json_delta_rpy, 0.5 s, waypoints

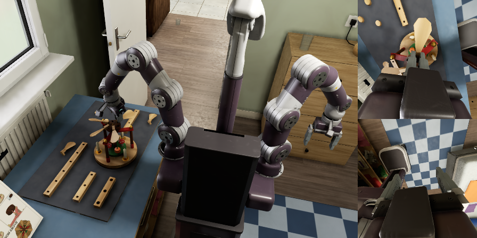R 215 -380 299, 0 0 -100, 0 -100 0, 94. L 227 513 227, 25 -3 -97, -53 -84 -11, 11. Base. Camera -796 49 1166, 75 13 -65, 21 -98 5

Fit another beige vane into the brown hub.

{"right": {"position": {"x": 0.4, "y": -0.1, "z": -0.1}, "rotation": {"roll": 0.0, "pitch": 0.1, "yaw": 0.0}}, "left": {"position": {"x": 1.0, "y": 1.1, "z": -10.5}, "rotation": {"roll": -2.1, "pitch": 2.1, "yaw": -0.4}, "grip": 0.00}, "base": {"forward": -0.2, "left": 0.0, "turn_left": 0.0}}
